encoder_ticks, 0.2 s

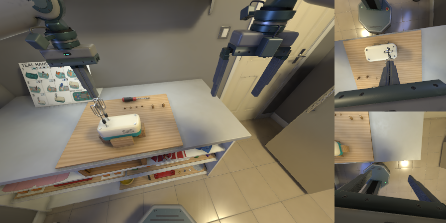R joints 127 47 -92 117 -56 101 -107, 453 -224 1193, 0 0 -100, 0 -100 0, 128. L joints 118 53 -90 113 115 -104 -105, 501 287 1150, 0 0 -100, -21 98 0, 0. Torso joints 671. Base. Camera 139 1 1401, 73 0 -69, 0 -100 0
3488,2581,1006,3378,1410,3192,830,128,3388,2650,1025,3331,3351,870,849,0,671,0,0,2048

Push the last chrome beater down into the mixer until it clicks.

3489,2581,1006,3378,1411,3192,831,128,3428,2680,1027,3318,3377,832,820,33,671,0,0,2048
